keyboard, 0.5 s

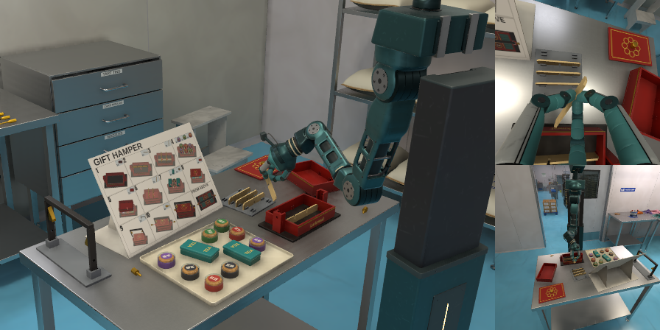R 104 820 1818, -32 80 50, 88 7 46, 0, tips 0 -11 152, 5 3 151, -5 3 151. Base. Camera 936, 2 40 92, 100 -4 0

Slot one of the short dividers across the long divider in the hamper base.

> d9 r15 s6 i20 q25 l14 z29
